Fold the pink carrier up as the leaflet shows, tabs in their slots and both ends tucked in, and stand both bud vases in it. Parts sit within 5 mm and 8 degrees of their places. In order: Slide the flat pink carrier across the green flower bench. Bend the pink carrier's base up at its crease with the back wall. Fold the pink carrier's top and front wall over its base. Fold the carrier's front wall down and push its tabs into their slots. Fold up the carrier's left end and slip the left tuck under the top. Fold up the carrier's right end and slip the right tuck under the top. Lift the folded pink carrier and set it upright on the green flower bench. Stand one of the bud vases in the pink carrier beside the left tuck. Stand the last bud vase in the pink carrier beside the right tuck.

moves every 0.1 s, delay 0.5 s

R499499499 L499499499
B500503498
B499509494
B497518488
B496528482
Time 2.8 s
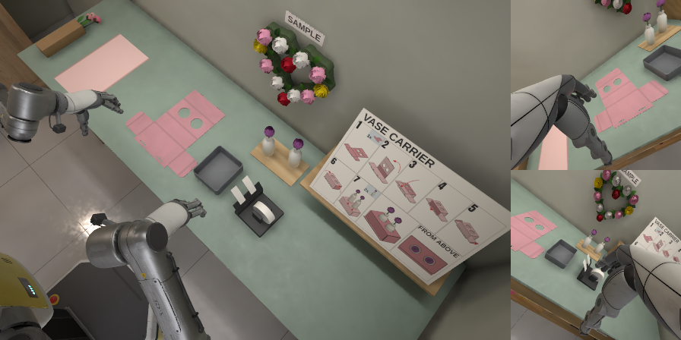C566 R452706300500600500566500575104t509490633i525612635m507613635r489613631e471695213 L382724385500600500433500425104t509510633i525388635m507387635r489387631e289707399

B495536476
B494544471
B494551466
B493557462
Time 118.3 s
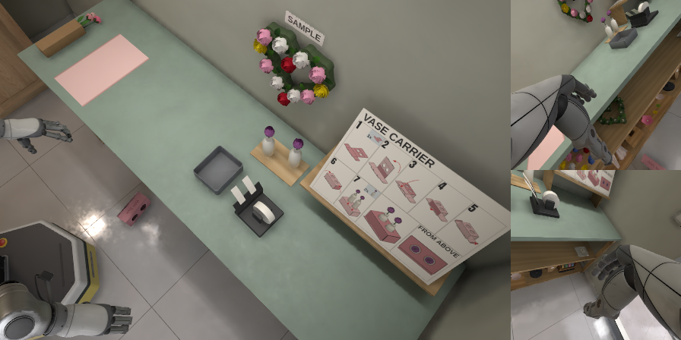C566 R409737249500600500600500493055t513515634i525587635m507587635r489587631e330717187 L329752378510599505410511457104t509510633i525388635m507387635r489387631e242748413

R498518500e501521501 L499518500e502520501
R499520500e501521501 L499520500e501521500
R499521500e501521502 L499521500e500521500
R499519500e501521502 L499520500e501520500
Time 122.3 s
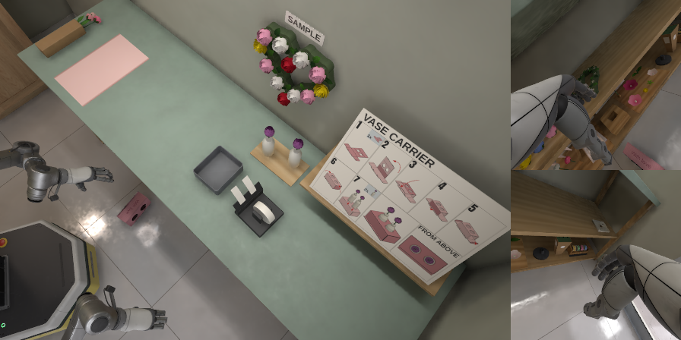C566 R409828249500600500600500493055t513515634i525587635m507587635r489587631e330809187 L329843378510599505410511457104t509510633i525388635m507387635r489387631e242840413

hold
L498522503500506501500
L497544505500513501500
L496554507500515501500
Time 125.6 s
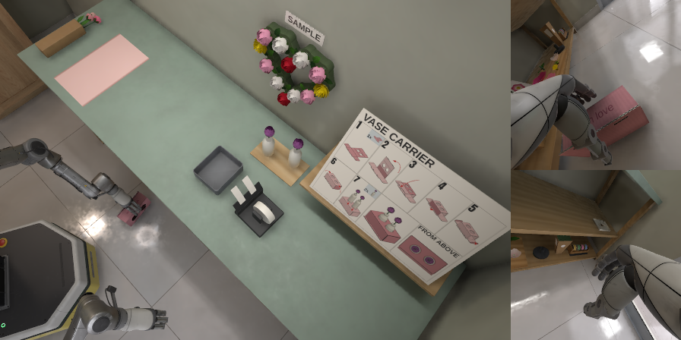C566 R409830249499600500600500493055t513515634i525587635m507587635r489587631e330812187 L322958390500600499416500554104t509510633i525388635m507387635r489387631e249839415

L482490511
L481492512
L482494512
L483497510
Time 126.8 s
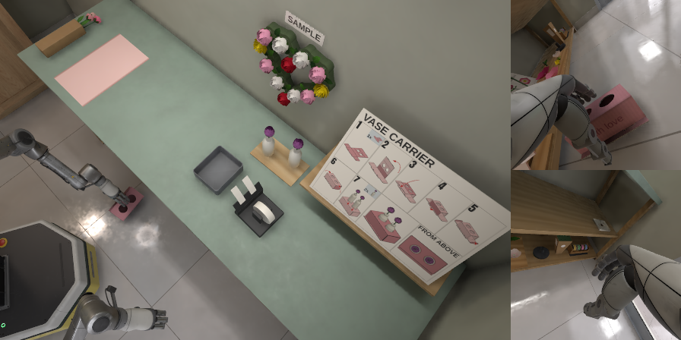C566 R409830249500600500600500493055t513515634i525587635m507587635r489587631e330812187 L304954401500600500416500554104t509510633i525388635m507387635r489387631e234833424

L500499499
L501499498
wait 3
L506512499499500498500
L512525497498500497500
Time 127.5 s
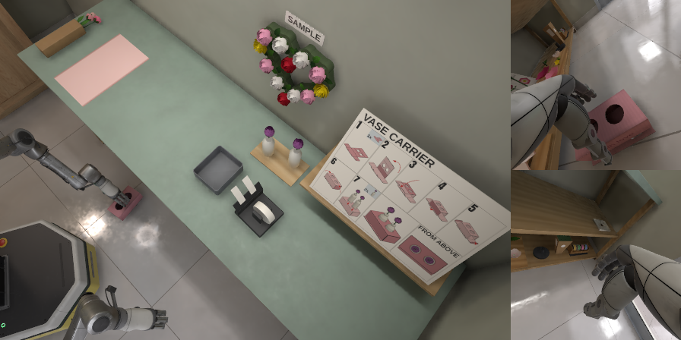C566 R409830249500600500600500493055t513515634i525587635m507587635r489587631e330812187 L304954401500600500416500554104t509510633i525388635m507387635r489387631e234833424

L511531498
L504529500500500499500
L501522500
L500515500
hold
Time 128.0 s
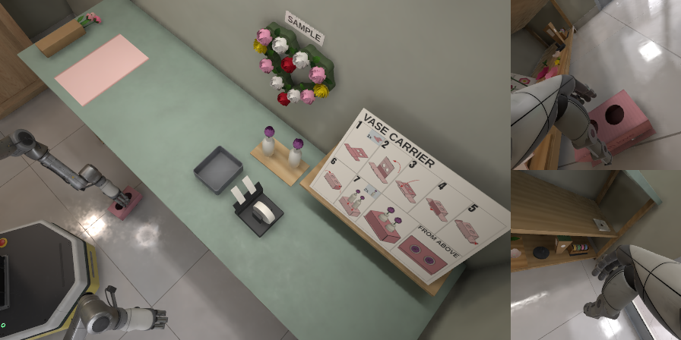C566 R409830249500600500600500493055t513515634i525587635m507587635r489587631e330812187 L305956400501600499416501554104t509510633i525388635m507387635r489387631e236835423

L500502500
hold
L500499500
Lt501496501i500504501m500502500r500501500
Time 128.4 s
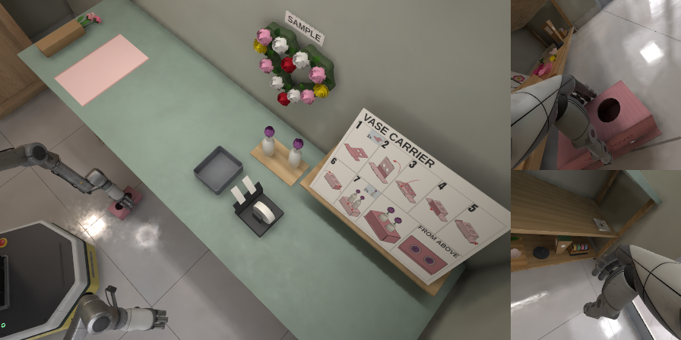C566 R409830249500600500600500493055t513515634i525587635m507587635r489587631e330812187 L308969400503600497416504554104t509510633i525388635m507387635r489387631e248842412

Lt501493501i500507501m500506500r500505500
Lm500509500r500508500
Lt500501500i500499500m500506500r500510500
Lt500502500m500505500r500505500
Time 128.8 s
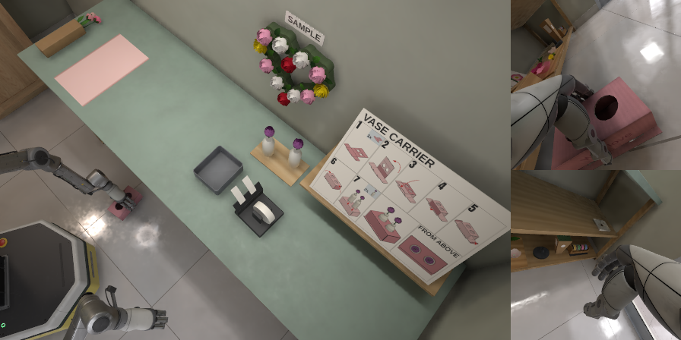C566 R409830249500600500600500493055t513515634i525587635m507587635r489587631e330812187 L308971400503600498416504554104t509510633i525388635m507387635r489387631e249844409

Lt500495500i500503500m500501500r500504500
Lt501485502i500509501m500502500r500501500
Lt500479502i500512501m500504500r500503500
Lt500482501m500506500r500505500
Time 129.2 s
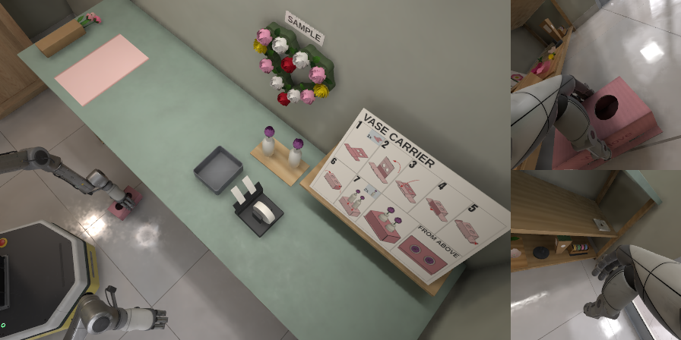C566 R409830249499600500600500493055t513515634i525587635m507587635r489587631e330812187 L308971400503600498416503554094t510505634i525393636m507395635r489394631e249843409

Lt500482501i499509501m500508500
Lt499482501r500506501
Lt499482501
Lt499481501i500508501
Lt499481501r500505500
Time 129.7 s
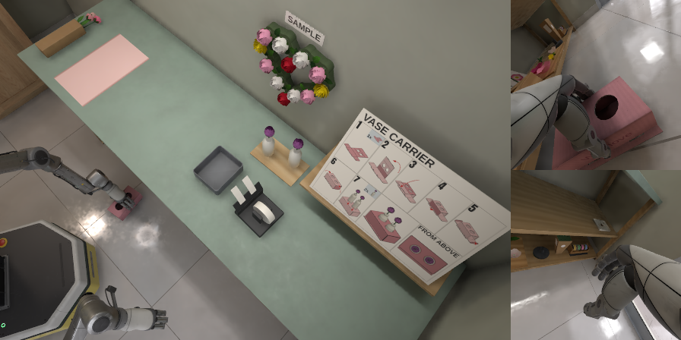C566 R409830249500600500600500493055t513515634i525587635m507587635r489587631e330812187 L308971400503600498416503554089t510502634i525396636m507396635r489397631e249843409

L499498500t499481501r500504500
L499494500t499481501i500507501
L499487499t499481501r500505500
L497475494t498481501
L496466491t498481501
L498474494t498481501
Lt498481501
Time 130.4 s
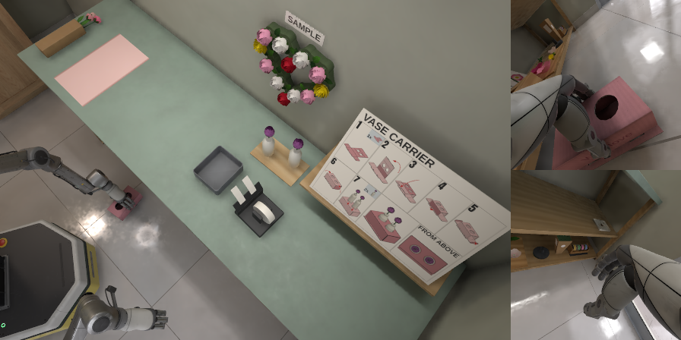C566 R409830249499600500600500493055t513515634i525587635m507587635r489587631e330812187 L308970400503600498416503554088t510502634i525397636m507398635r489398631e249843410

L499499499t498481501
Lt498481501
L500496498t498481501
L504480490500498500500t497481501
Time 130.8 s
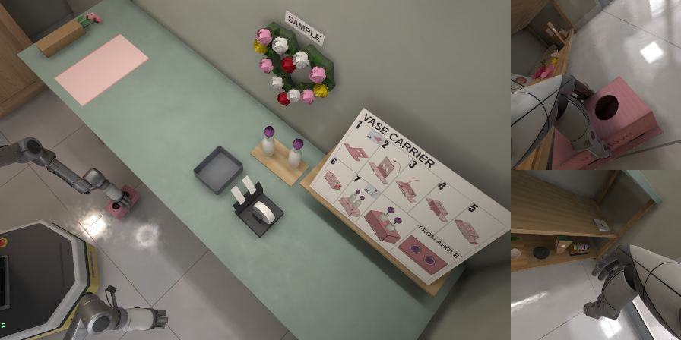C566 R409830249499600500600501493055t513515634i525587635m507587635r489587631e330812187 L307961398502600498416503554088t510502634i525397636m507398635r489398631e239838419

L508462483500496500500t497481501r500506501
L509452481500495499500t497481501
L510450481500495499500t497481501
L511451481500495500500t497481501r500505500
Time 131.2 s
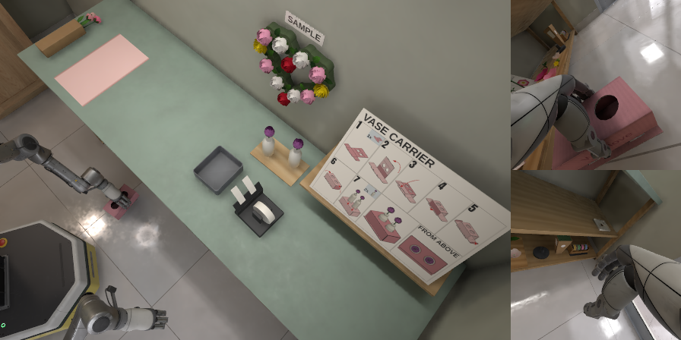C566 R409830249499600500600501493055t513515634i525587635m507587635r489587631e330812187 L307959397503600498416503554088t510502634i525397636m507398635r489398631e237837420

L512452480500495500500t497481501r500504500
L514456476499495500500t497481501
L518459472499495499500t496481501r500505500
L523464469500495499500t496481501e511511489
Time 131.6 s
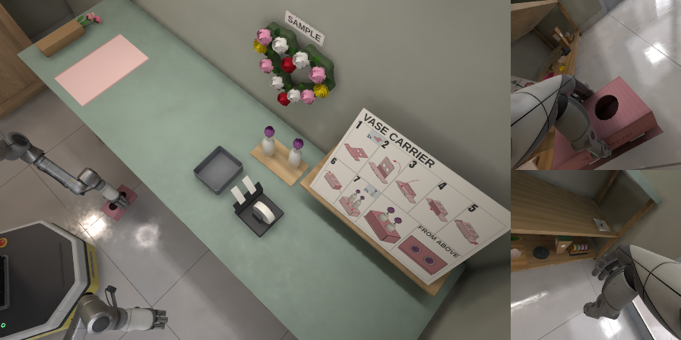C566 R409830249500600500600500493055t513515634i525587635m507587635r489587631e330812187 L310945391503600498414503550088t510502634i525397636m507398635r489398631e225838421

L526467467500495500500t496481501
L527468466500495500500t496481501r500506501
L527468466500495500500t496481501
L527467467500495500500t496481501
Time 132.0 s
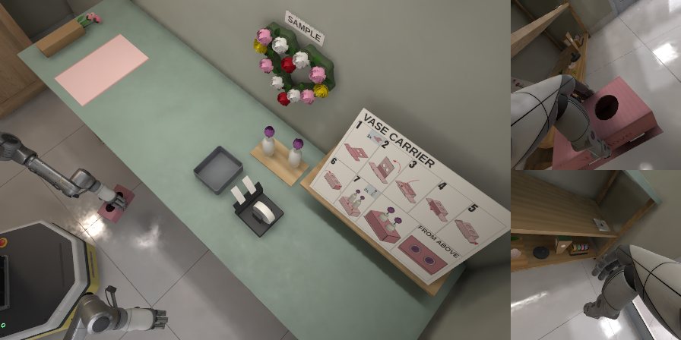C566 R409830249499600500600500493055t513515634i525587635m507587635r489587631e330812187 L315925383503600498410503543088t510502634i525397636m507398635r489398631e217838421

L526468466500495500500t496481501r500505500
L526468466500495499500t495481500
L526467467500495499500t495481500
L526467467500495500500t495481501
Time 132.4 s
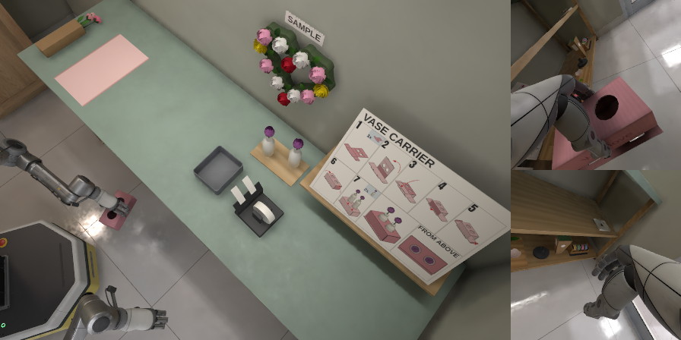C566 R409830249499600500600501493055t513515634i525587635m507587635r489587631e330812187 L326911369503600499407503536088t510502634i525397636m507398635r489398631e223843415

L526468467500495500500t495481501
L527468467500495500500t495481501
L526468467500495500500t495481501
L526467467500495499500t495481501
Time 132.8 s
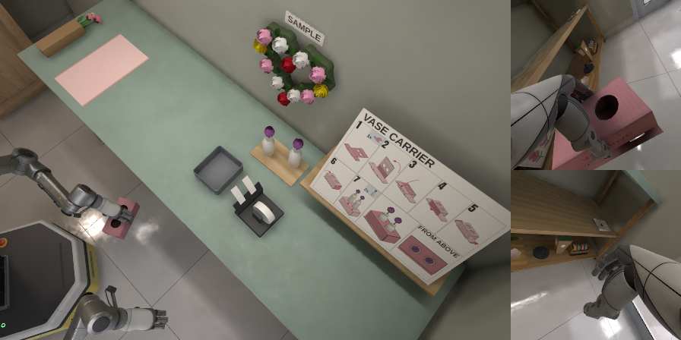C566 R409830249499600500600500493055t513515634i525587635m507587635r489587631e330812187 L338897355503600499404504529088t510502634i525397636m507398635r489398631e236849407

L526467467501495499500t495481501
L526468467501495500500t495481501e542489470
L526468467500494500500t494481501e543485472
L526467467500495499500t494481501r501505501e546475482
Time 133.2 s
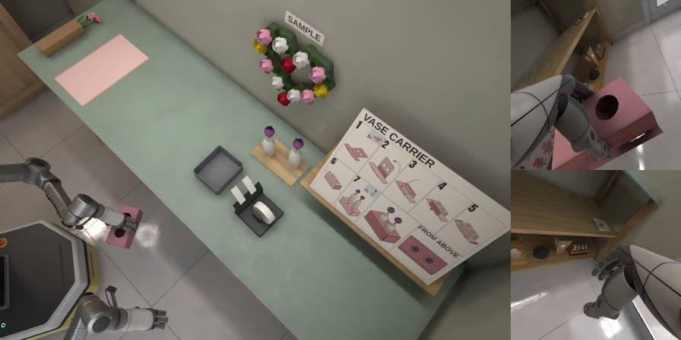C566 R409830249499600500600500493055t513515634i525587635m507587635r489587631e330812187 L350883341503600499402503521088t510502634i525397636m507398635r489398631e252851396

L524469469500495499500t494481500e547466493
L515480482t494481500e531474498
L505492495t494481500r500504500
Lt494481501
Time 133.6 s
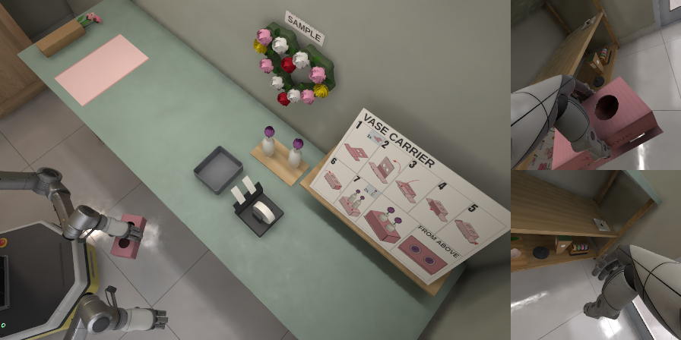C566 R409830249499600500600500493055t513515634i525587635m507587635r489587631e330812187 L361870327503600500401503513088t510502634i525397636m507398635r489398631e270849383

Lt494481501
Lt494481501r500505500
Lt494481501
Lt493481500
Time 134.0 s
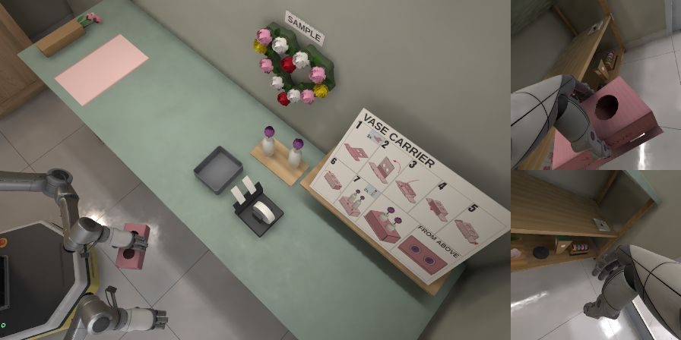C566 R409830249499600500600501493055t513515634i525587635m507587635r489587631e330812187 L371859315503600500400503506088t510502634i525397636m507398635r490398632e287837378

L499499501t493481500
Lt493481500
L499499501t493481501
Lt493481501m500506500
Lt493481501
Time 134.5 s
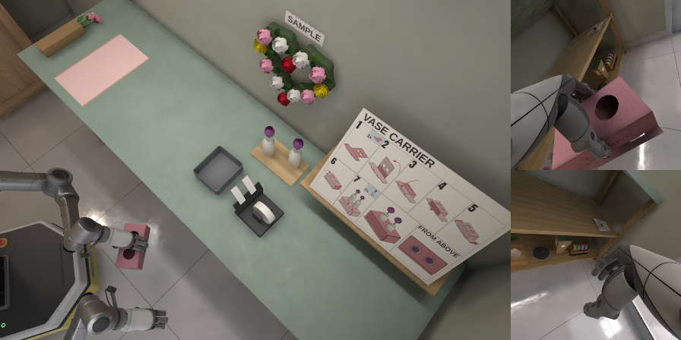C566 R409830249499600500600501493055t513515634i525587635m507587635r489587631e330812187 L371858315504600500400504507088t510502634i525397636m507398635r489398631e287837378

Lt493481500
R499496500 L499496500t493481500
R499492500e501494501 L499492500t493481500e501493500
R499488501e500489501 L499489500t493481501e500488500
R499485501e500486501 L499486501t493481501e500485500
R499484500e500485501 L499484501t493481501e500484499
R499480500e500482501 L500480500t492481500e501481499
R499477501e501479501 L500477500t492481500e501478499
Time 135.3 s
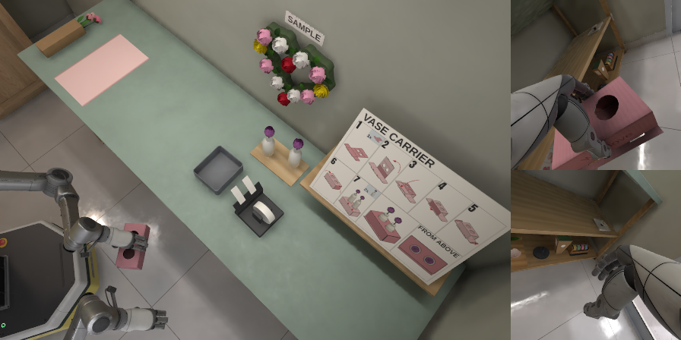C566 R409830249499600500600501493055t513515634i525587635m507587635r489587631e330812187 L371858315504600500400504507088t510502633i525398636m507398635r489398631e287837378

R499474501e502478502 L499474500t492481500e502477499
R499473500e502477502 L499473500t492481500e502477499
R499474500e501478501 L499475500t492481500e501478499
R499476500e501478501 L499476501t492481500e501478500
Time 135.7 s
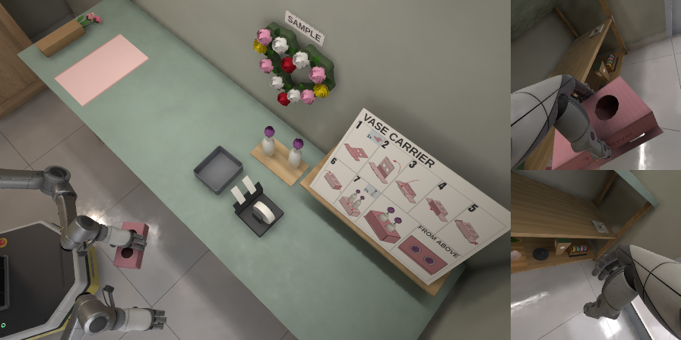C566 R409824249499600500600501493055t513515634i525587635m507587635r489587631e330806187 L371852315504600500400504507088t510502634i525398636m507398635r489398631e287832379

R499478501e501479501 L499478501t492481500e501479500
R499478501e501480501 L499479501t492481500e501479500
R499479500e500481502 L499480500t492481500e500480499
R499479500e500480501 L499479500t492481501e500479499
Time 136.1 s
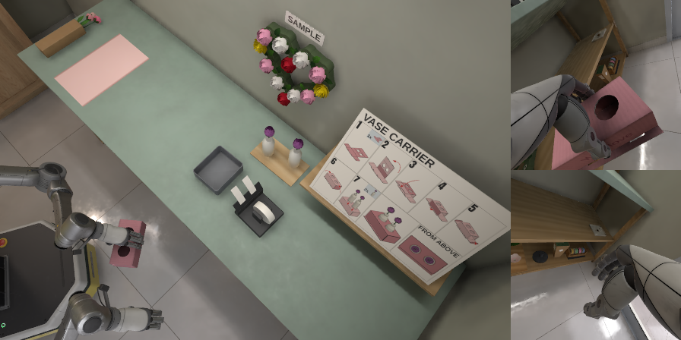C566 R409814249499600500600501493055t513515634i525587635m507587635r489587631e330796187 L371842315504600500400504507088t510502633i525398636m507398635r489398631e288822378

R499478500e501479501 L499478500t492481501e501478499
R499478501e501480501 L499479501t492481500e501479500
R499479501e501481502 L500479501t492481500e501479500
R499478501e501480501 L500478500t491481500r500505501e501479499
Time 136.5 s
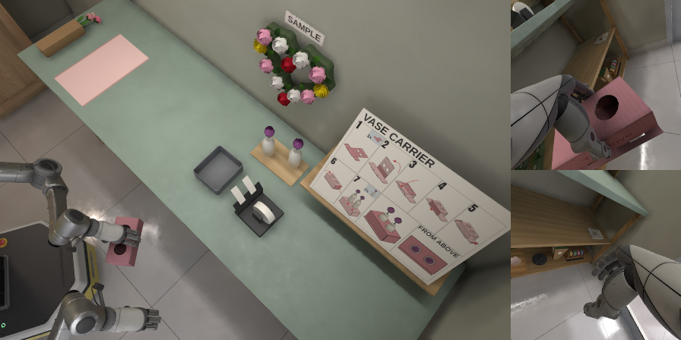C566 R409804249499600500600500493055t513515634i525587635m507587635r489587631e330787187 L371833315504600500400504507088t510502633i525398636m507398635r489398631e288813379

R499477500e501479501 L499478500t491481500e501479499
R499478500e501480501 L498479500t491481500e500480499
R499479500e500481501 L499479501t491481500r500504500e500479500
R499479501e500480501 L499479501t491481500e500478500
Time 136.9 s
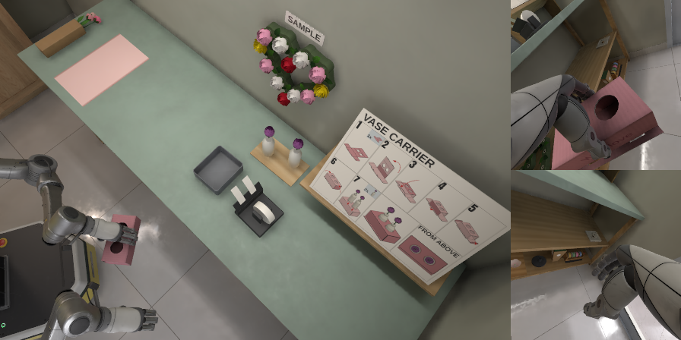C566 R409796249499600500600500493055t513515634i525587635m507587635r489587631e330778187 L371824315504600500400504507088t510502633i525398636m507398635r489398631e288804379

R499477501e501479501 L499477501t491481500e501478499
R499477500e501479501 L499477500t491481500r500505500e501479499
R499478500e501480501 L499478500t491481500e501479499
R499479501e500481501 L499480500t491481500i500506501e501479500
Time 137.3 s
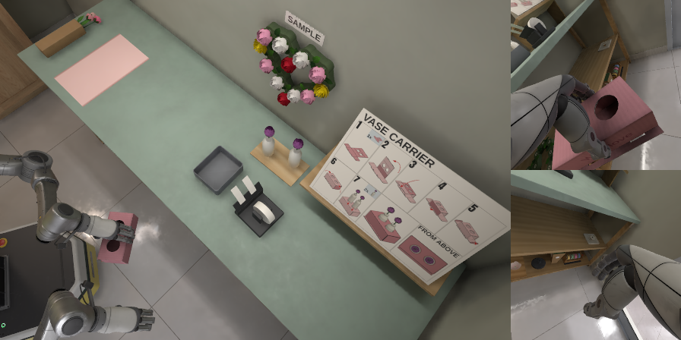C566 R409787249499600500600501493055t513515634i525587635m507587635r489587631e330769187 L371815315504600500400504507088t510502633i525398636m507398635r489398632e288795378

R499479501e501481502 L499480501t491481500e501479500
R499479501e500481501 L499479501t491481500e500480499
R498478500e501479501 L499477501t491481500e501479499
R498478500e501480501 L499478500t491481500e501479499
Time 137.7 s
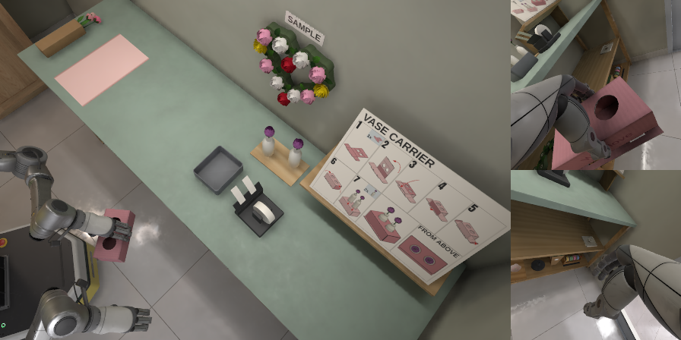C566 R409778249500600500600500493055t513515634i525587635m507587635r489587631e330760187 L371806315504600500400504507088t510502633i525398636m507398635r489398631e288786378

R499479500e501481501 L499480500t490481500e501479499
R499479501e501480502 L499479500t490481500e501479499
R499477501e501479502 L499477501t490481500e501478500
R499477501e501479501 L499477501t490481500e501478500
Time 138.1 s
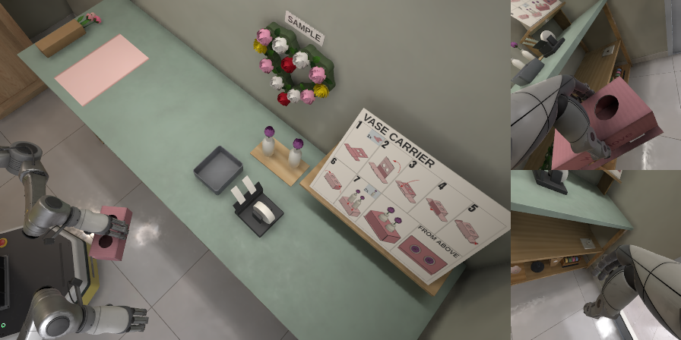C566 R409769249500600500600500493055t513515634i525587635m507587635r489587631e330752188 L371797315504600500400504507088t510502633i525398636m507398635r489398631e288777379

R498478500e501480501 L499479501t490481500e501479499
R499478500e501480501 L499479500t490481500e501479499
R499479501e501480502 L499479500t490481500e501479499
R499479501e501480502 L498479501t490481500e500479499
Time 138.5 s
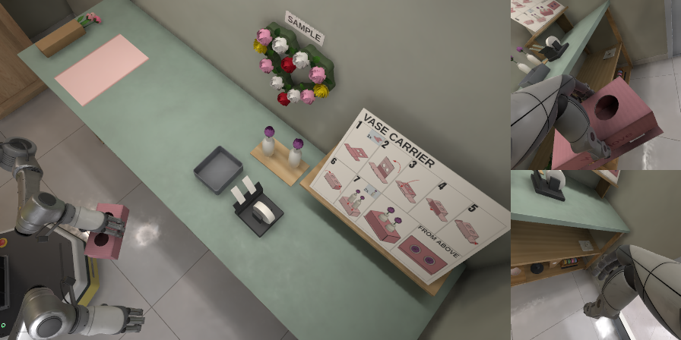C566 R409760249499600500600501493055t513515634i525587635m507587635r489587631e330743187 L371788315504600500400504507088t510502633i525398636m507398635r489398631e288769378

R498477501e501479501 L498478501t490481500e501478500
R498478500e501480501 L499478501t490481500e501478500
R499478500e501480501 L499478500t490481500e501479499
R499479501e501480502 L499479500t490481500e501479499
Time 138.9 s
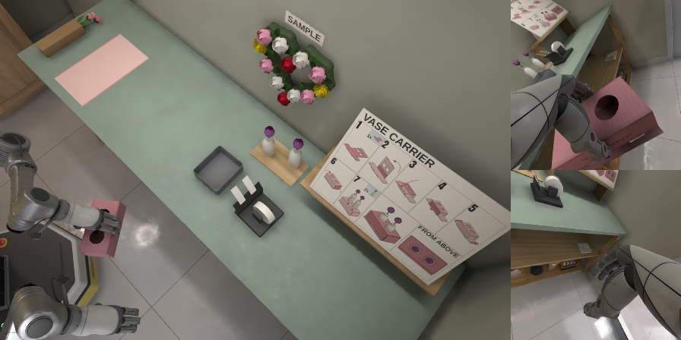C566 R409751249499600500600500493055t513515634i525587635m507587635r489587631e330734187 L371779315504600500400504507088t510502633i525398636m507398635r489398631e288760378

R499479501e501480502 L499479501t490481500r501505501e501479499
R498481501e500481501 L499481501t490481500e500480499
R498484500e499482501 L499484501t489481500e499481499
R499487500e499486501 L498488500t489481500m500506500r500504500e499485500
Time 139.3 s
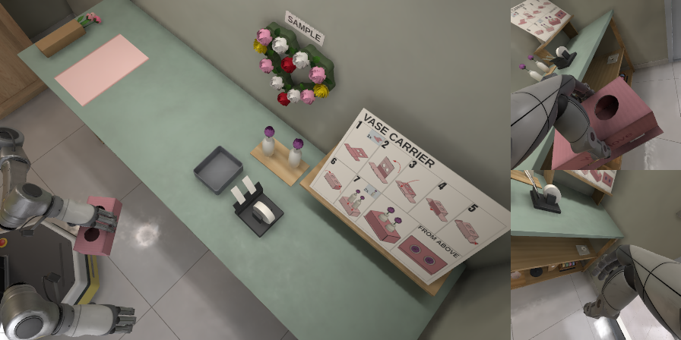C566 R409742249500600500600500493055t513515634i525587635m507587635r489587631e330725187 L371770315504600500400504507088t510502633i525398636m507398635r489398631e288751379

R499490501e501491502 L498491500t489481500e500490500
L499494501t489481500e501495499
Lt489481500r500505500e502497499
Lt489481500
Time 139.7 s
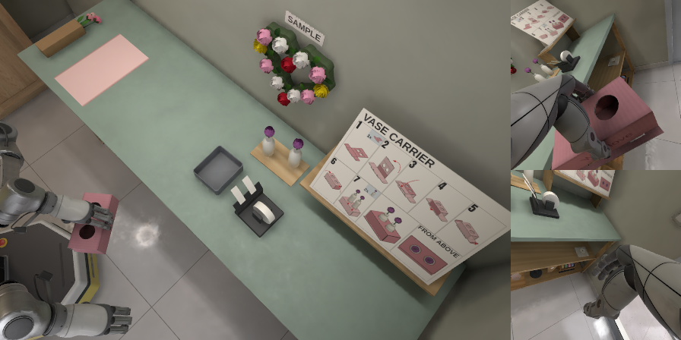C566 R409734249499600500600501493055t513515634i525587635m507587635r489587631e330716187 L371762315504600500400504507088t510502633i525398636m507398635r490398632e287742378

Lt489481500
R498497500 Lt489480500
Lt489480500
Lt489481500 B501499502
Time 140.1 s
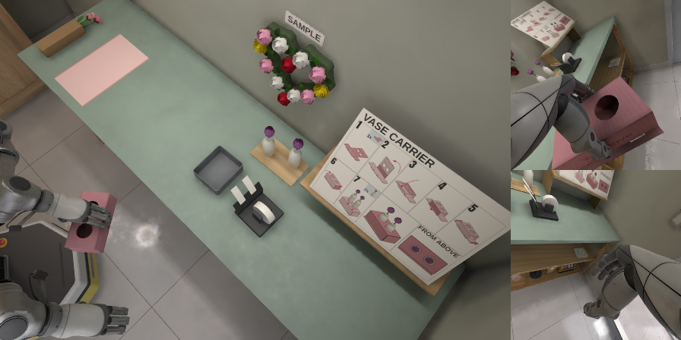C566 R409731249500600500600500493055t513515634i525587635m507587635r489587631e330712187 L371759315504600500400504507088t510502633i525398636m507398635r490398631e287738378

Lt489481500 B506495509
Lt489480500 B515490521
Lt489480500 B524484534
Lt489480500 B532479545
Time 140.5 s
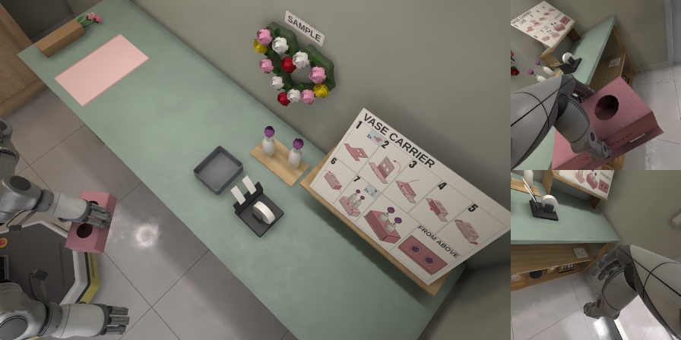C566 R409730249500600500600500493055t513515634i525587635m507587635r489587631e330712187 L371758315504600500400504507088t510502633i525398636m507398635r490398631e287738379

Lt489480500 B539475555
Lt489480500 B546471564
Lt489480500 B551468571
Lt489480500 B553467575
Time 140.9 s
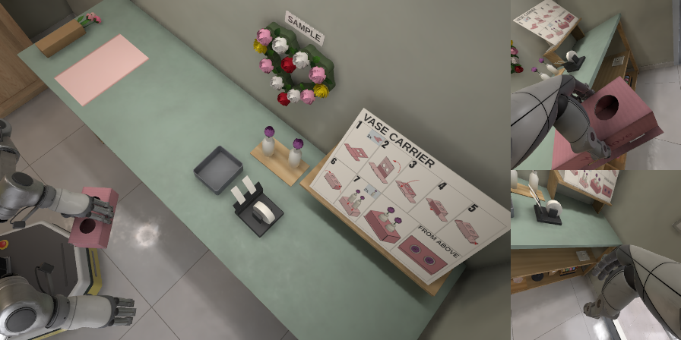C566 R415730255500600500600500498055t513515634i525587635m507587635r489587631e336712189 L374758320504600500400504502088t510502633i525398636m507398635r490398631e288737379

Lt489480500 B554467576
Lt489480500 B555467576
Lt489480500 B553468574
Lt489480500i500506501 B549470568
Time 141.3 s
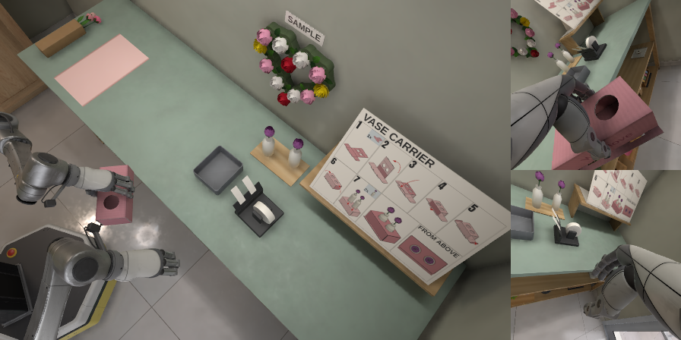C566 R439730285500600500599500515055t513515634i525587635m507587635r489587631e369712205 L388758341504600501401504485088t510502633i525398636m507398635r490398631e292737384

Lt489480500 B544472561
Lt489480500 B537476553
R497497499 Lt489480500 B530480543
Lt489480500 B521486530
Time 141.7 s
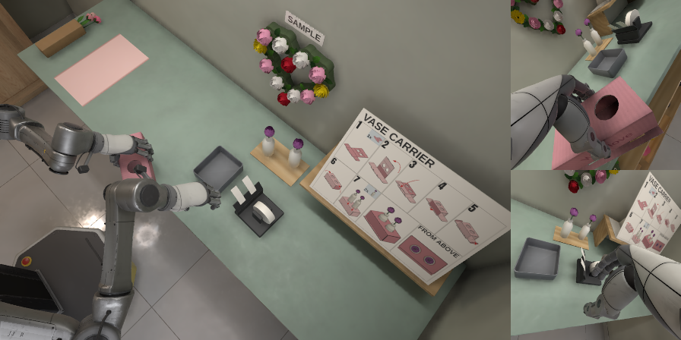C566 R462730329500600500593501537055t513515634i525587635m507587635r489587631e412712235 L399758372503600501407504463088t510502633i525398636m507398635r490398631e295737392

Lt489480500 B512492517
Lt489480500
Lt489480500
Lt489480500
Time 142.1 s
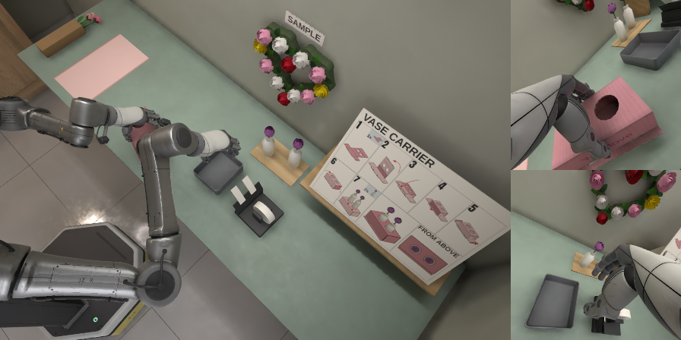C566 R472731366499600499585501552055t513515634i525587635m507587635r489587631e440712266 L403759397503600502415503447088t510502633i526397636m507398635r490398631e296738400

Lt489480500
Lt489480500
Lt489480500
Lt489480500
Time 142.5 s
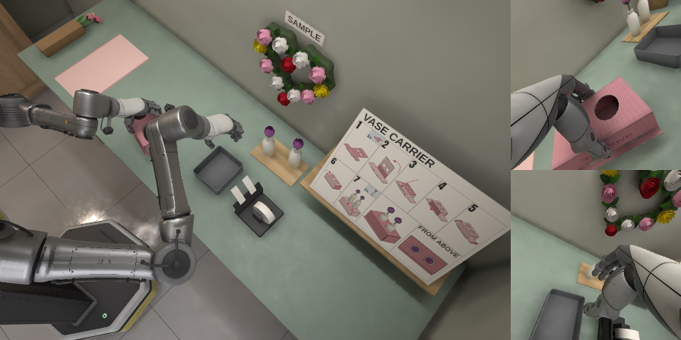C566 R473730375500600499583501556055t513515634i525587635m507587635r489587631e449712277 L403758404503600502417504444088t510502633i526397636m507398635r490398631e297738402

Lt489480500
Lt489480500
Lt489480500
R506500503 L501504498t489480500
